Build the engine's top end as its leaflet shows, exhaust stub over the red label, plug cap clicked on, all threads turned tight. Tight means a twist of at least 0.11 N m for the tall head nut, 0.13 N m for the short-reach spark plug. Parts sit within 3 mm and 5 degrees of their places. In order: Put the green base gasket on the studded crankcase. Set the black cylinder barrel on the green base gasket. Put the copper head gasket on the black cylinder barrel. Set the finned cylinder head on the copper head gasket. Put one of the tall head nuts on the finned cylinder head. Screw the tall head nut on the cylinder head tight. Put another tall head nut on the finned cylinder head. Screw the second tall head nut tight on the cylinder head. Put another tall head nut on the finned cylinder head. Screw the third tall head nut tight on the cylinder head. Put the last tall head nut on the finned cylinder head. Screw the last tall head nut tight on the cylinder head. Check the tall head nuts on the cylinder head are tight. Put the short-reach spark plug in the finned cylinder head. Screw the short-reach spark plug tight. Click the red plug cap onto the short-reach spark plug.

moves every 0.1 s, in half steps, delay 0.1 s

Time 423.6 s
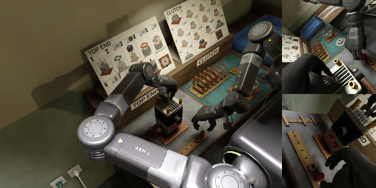C546 R548713392500600500407500537035t515522624i523571625m506571625r490540566l478539560e612631443 L510675408501600500412501452007t518469624i516439625m507455563r490458556l478458551e457621328

L504498495500560500500t501476492i504522491e522518543
L502498494502560501500t500480493i503518493
L502498494500562503500t501477491i504522491
L502498491499562502500t502473489i504525488
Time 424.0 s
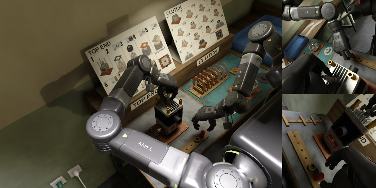C546 R548713392500600500407500537035t515522624i523571625m506571625r490540566l478539560e612631443 L510675408501600500401501489007t517469624i516439625m507455562r490457555l478458551e460625335

L502498491499560502500t502470487i505529486e531504547
L500498490500558500500t502467485i504532483e531500542
L499498489499550502500t501465484i506533483e530496536
L499498489499540502500
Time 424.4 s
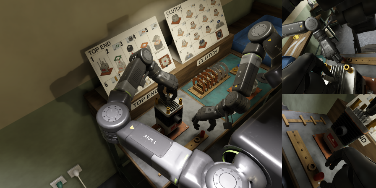C546 R549713393500600500407500537035t515522624i523571625m506571625r490540566l478539560e612631443 L510675408501600501404501526006t520469624i516440625m507455562r490457555l478458551e466626343

L499498489499530502500
L496498489499522502500
hold
Lt498466483i507533482
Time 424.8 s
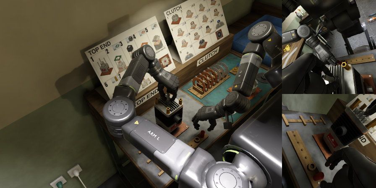C546 R549713393500600500407500537035t515522624i523571625m506571625r490540566l478539560e612631443 L510675408501600500410501543006t521468624i516440625m507455562r490457555l478458551e470626348

hold
Lt497466484
hold
L497498488500502503500
L497498488500504503500
L497498488500506503500t496466484
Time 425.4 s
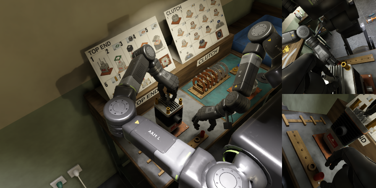C546 R549713393500600500407500537035t515522624i523571625m506571625r490540566l478539560e611631443 L510675408501600500410501544006t520468624i515440625m507455562r490457555l478458551e470626348

L497498488499506502500
L497498488499506502500
hold
L496498489498504503500
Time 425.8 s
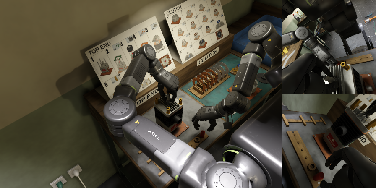C546 R549713393500600500407500537035t515522624i523571625m506571625r490540566l478539560e611631443 L510675408501600501412501547006t519468624i515439625m507455562r490457555l478458551e470626348

Lt496466484i507534481
hold
hold
L499498494t498475491i505525489
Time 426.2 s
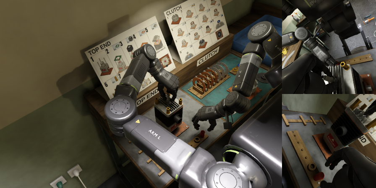C546 R549713393500600500407500537035t515522624i523571625m506571625r490540566l478539560e611631443 L510675408501600500412501548007t519469624i515439625m507455562r490457555l478458551e471626349

L501498498t499493498i501508498
L501498498t500501500i500499500
L501496498i500498500
L500488497t500501500i500498500
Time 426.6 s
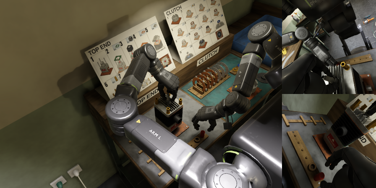C546 R549713392500600500407500537035t515522624i523571625m506571625r490540566l478539560e611631443 L510675408501600499412501548009t519471624i515439625m507455562r490457555l478458551e472626349

L500474500502500501500t500501500i500498500
L498448499t499505499i500494500m500500502r500501502l500501501
L497428495502498501500t497507500i499493500m500501505r500502504l500501503e500458497
L485420473500482500500t497505500i500494500m500501506r500504505l501502506
